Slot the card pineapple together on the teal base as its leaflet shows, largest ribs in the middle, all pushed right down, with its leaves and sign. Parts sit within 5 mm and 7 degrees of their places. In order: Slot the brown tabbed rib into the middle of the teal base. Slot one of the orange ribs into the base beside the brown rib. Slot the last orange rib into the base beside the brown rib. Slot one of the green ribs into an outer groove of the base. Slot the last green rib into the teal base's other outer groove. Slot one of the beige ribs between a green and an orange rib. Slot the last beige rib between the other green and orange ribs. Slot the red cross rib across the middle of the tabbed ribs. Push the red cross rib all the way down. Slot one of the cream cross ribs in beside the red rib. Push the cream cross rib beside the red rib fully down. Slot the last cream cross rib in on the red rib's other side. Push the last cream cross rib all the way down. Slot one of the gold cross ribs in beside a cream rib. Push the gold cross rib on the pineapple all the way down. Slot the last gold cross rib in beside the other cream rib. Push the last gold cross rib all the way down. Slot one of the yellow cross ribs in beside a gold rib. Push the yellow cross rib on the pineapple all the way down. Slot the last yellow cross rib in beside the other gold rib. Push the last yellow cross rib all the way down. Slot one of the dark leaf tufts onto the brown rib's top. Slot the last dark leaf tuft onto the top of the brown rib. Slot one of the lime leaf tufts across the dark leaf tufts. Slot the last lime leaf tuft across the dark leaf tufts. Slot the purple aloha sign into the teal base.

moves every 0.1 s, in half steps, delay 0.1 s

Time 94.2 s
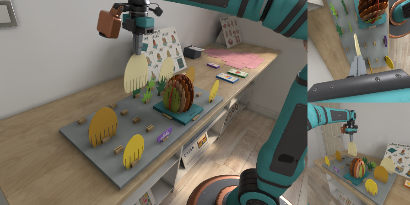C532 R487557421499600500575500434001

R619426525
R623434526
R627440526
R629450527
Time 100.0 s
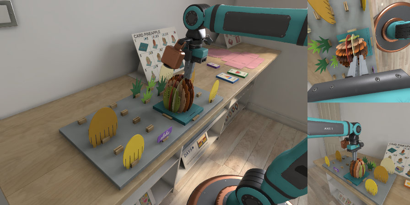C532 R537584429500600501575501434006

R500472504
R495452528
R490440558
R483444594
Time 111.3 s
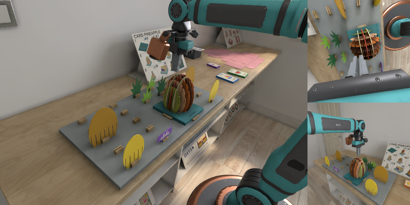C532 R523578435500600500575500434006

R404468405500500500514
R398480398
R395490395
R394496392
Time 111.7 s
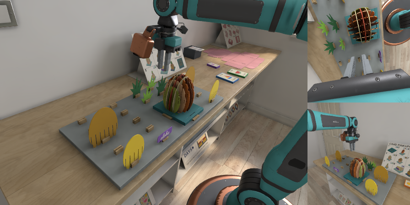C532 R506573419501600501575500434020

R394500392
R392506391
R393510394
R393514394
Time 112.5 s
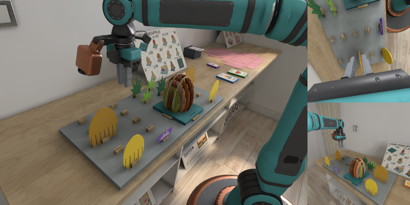C532 R474577389501600501575500434020

R421544418
R439546437
R460542459
R479532477
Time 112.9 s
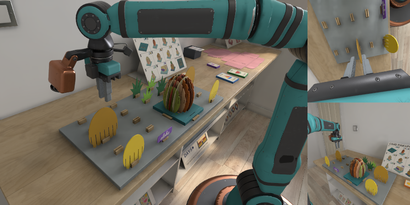C532 R462584377501600501575500434020

R494520489
R500510496
hold
hold
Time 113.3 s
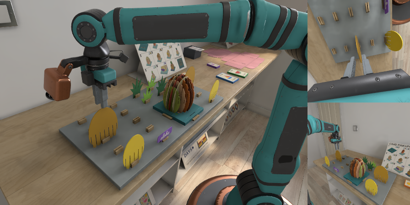C532 R460588375500600501575500434020

hold
hold
R503506499
R504516500
R504522500
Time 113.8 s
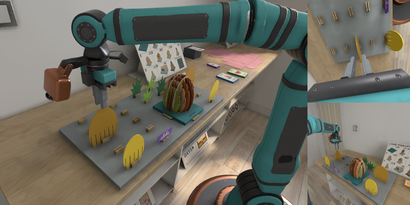C532 R460588375500600500575500434020

R504522500
R503516499
R503510499
hold
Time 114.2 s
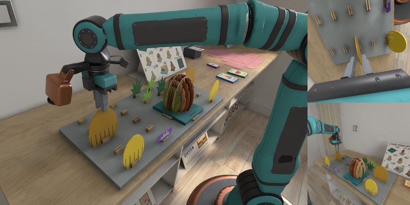C532 R460592375500600500575500434020

hold
hold
R503498499499500502480
hold
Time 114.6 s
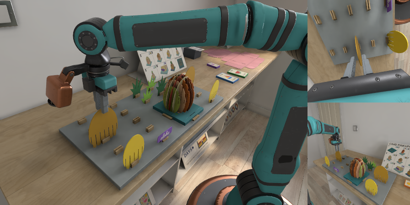C532 R460593375500600500575500434010

hold
hold
R503484499
R503460499
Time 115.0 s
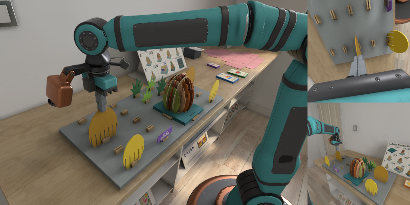C532 R460593375500600500575501434001

R509436504
R521420512
R542412525
R564408540
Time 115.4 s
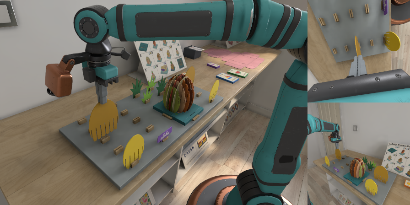C532 R461584376499600500575501434001

R582408553
R595412560
R599418564501500498500
R601422567
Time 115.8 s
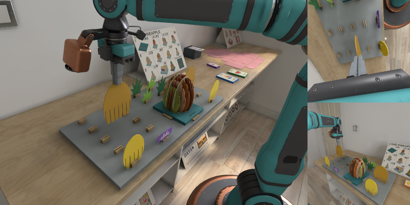C532 R475568385499600500575500434001

R604426569
R606430569
R610432571
R609434573
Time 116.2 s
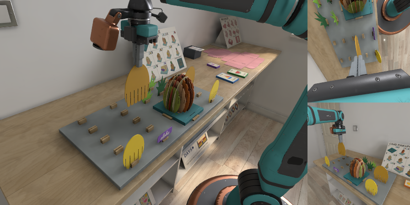C532 R489559395500600500575500434001

R611438573
R611442573
R613446574
R615448575
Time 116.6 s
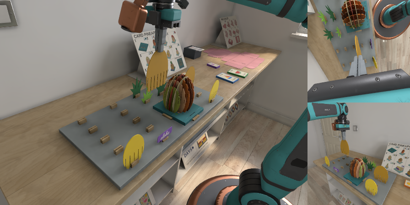C532 R506549406500600500575500434001

R616454577
R618462578
R614478577
R609498573
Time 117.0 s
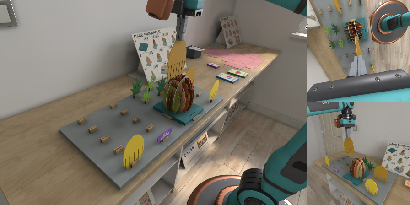C532 R524542418499600500575500434001

R591520559
R562540539
R534546522
R516538508
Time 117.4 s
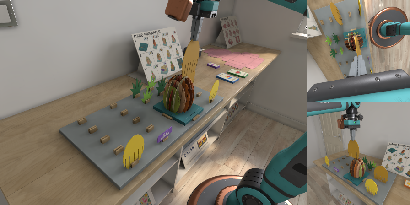C532 R538547427500600500575500434001

R506524502
hold
hold
hold
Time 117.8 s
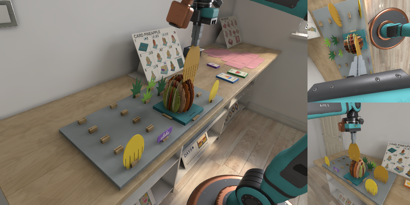C532 R539550427500600500575500434001

hold
R502502501504502501500
R502506501505502504500
R501508498
R501510498
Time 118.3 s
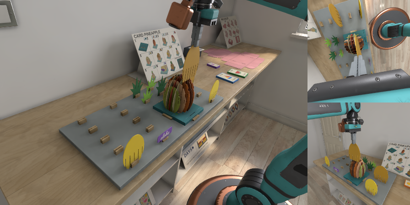C532 R539550428499600502575502434001

R501514498
R503522499
R503538499
R503556499
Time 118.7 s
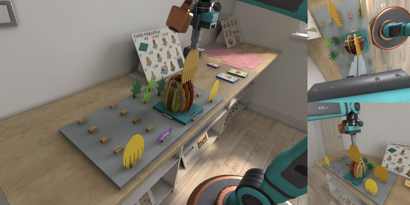C532 R539553428499600502575503434001

R501570498
R501578498
R501580498
R501578498
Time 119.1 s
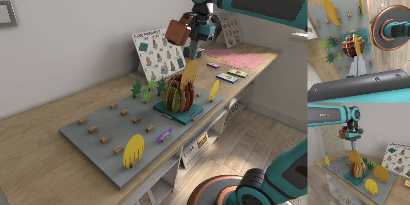C532 R539566428499600502575502434001

R501566498
R501554498
R503544499
R503542499
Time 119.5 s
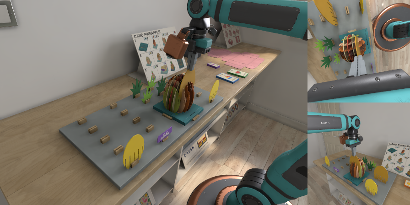C532 R538576428499600502575503434001

R503542499
R501542498
R501532498
R501522498
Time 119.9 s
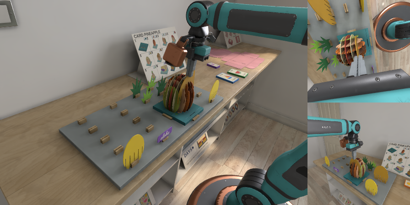C532 R539582428499600502575502434001

hold
hold
hold
hold
R501498498502500501510
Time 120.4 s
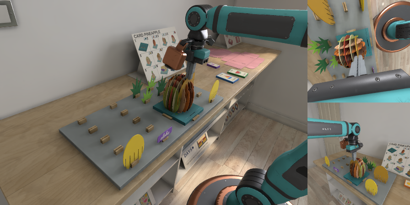C532 R539584428499600502575502434001

R501498498502500501507
hold
hold
hold
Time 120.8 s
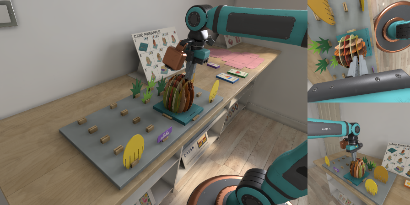C532 R538584428499600503575503434006

R503488499496500499500
R503480497494500498500
R509480493
R516490487
R517510485
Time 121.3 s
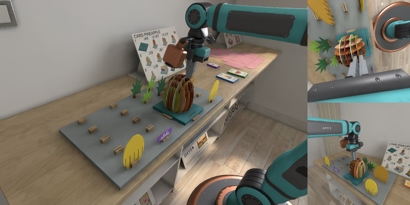C532 R539582427499600501575501434006

R511528489
R504532495
R501526496
hold
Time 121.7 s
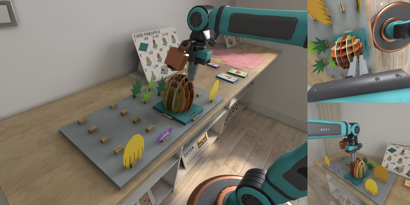C532 R541585426500600500575501434006

R501506498
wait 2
R501500498
R503490499
R502474501
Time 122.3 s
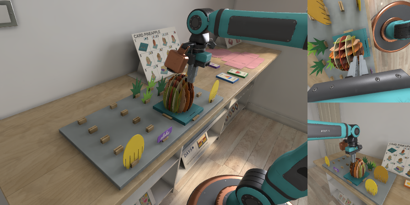C532 R541587426499600500575501434006

R504448512
R507426531
R515430562
R518444591
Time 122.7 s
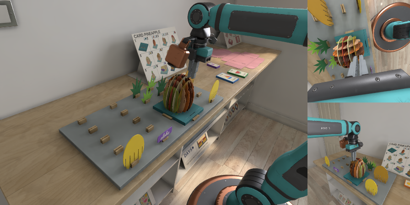C532 R541581427499600500575501434006

R524466615
R524484625501500498514
R527498629
R527508629
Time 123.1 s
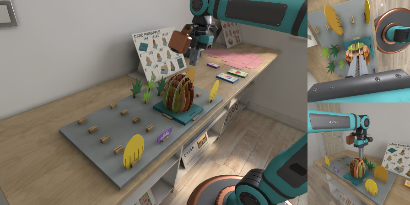C532 R544574446499600500575500434019

R527518629
R526528626
R525538617
R524548604
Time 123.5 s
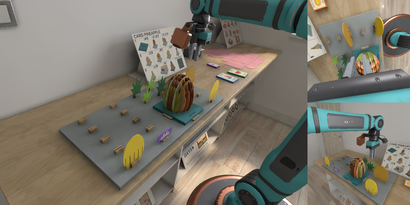C532 R548576463500600500575500434020

R519552578
R513552554
R506540528
R504528512
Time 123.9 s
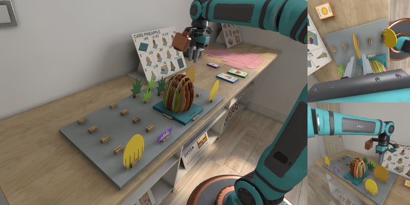C532 R551584478500600500575500434020

hold
hold
hold
hold
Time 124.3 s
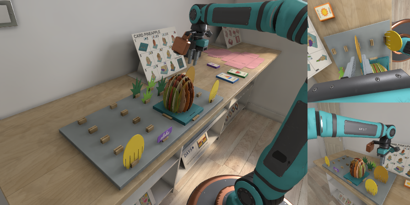C532 R552587479500600500575500434020

hold
R501508498
R498518499
R498524499
R498524499
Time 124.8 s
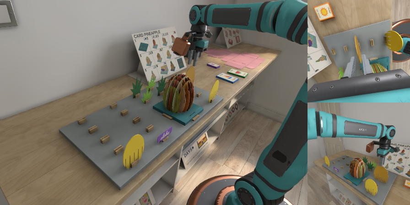C532 R552589479500600500575500434020

R500516500
R501510498
hold
R501502498
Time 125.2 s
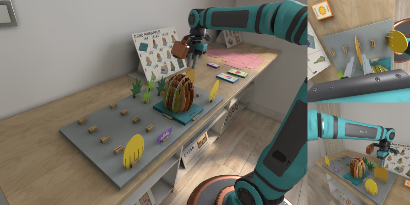C532 R551592480500600500575500434020

hold
R501498498500500500480
R501498498
hold
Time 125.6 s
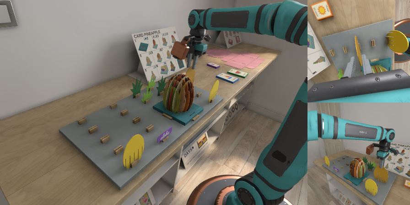C532 R551593480500600500575500434019

hold
R501486498
R501462498
R500436496
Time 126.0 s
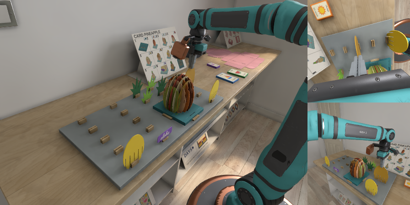C532 R551592479500600500575500434001

R498416495
R492400486
R486388475
R477382459
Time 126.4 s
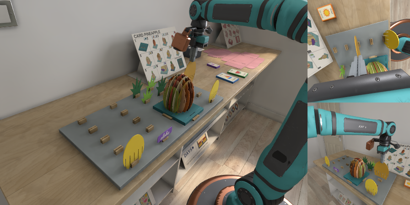C532 R551581479500600500575500434001

R470382445
R461390435
R454396424
R448404418
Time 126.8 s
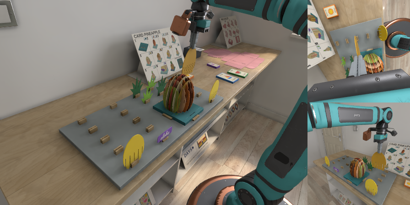C532 R546563472500600500575500434001

R445412410
R441424404
R439434399
R437452396
